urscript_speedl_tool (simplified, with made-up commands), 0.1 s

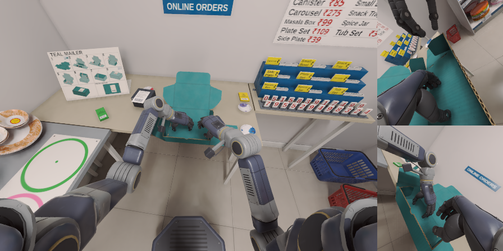R 67 493 384, -20 89 40, -45 -45 78, 25, tips 15 27 125, 21 67 126, 3 66 126, -12 65 122, -28 69 109. L -37 604 478, 0 99 16, -100 1 -8, 67, tips 14 -6 124, 19 -88 125, 4 -87 125, -13 -89 121, -28 -91 109. Base. Head 0 50. Camera 1471, 0 77 64, 100 0 0

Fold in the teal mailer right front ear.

right: speedl(in_tool([-0.088, 0.045, 0.012, 0.36, 0.25, -0.54]), a=5)
right: rq_move(171)
right: set_thumb([0.000, 0.000, 0.000])
right: set_index([0.000, 0.000, 0.000])
right: set_middle([0.000, 0.000, 0.000])
right: set_ring([0.000, 0.017, 0.001])
right: set_little([0.000, 0.000, 0.000])
left: speedl(in_tool([0.000, 0.000, 0.000, 0.00, 0.00, 0.00]), a=5)
left: rq_move(80)
left: set_thumb([0.000, 0.000, 0.000])
left: set_index([0.000, 0.000, 0.000])
left: set_middle([0.000, 0.000, 0.000])
left: set_ring([0.000, 0.000, 0.000])
left: set_little([0.000, 0.000, 0.000])
set_base([0.000, 0.000, 0.00])
set_head([0.00, 0.00])
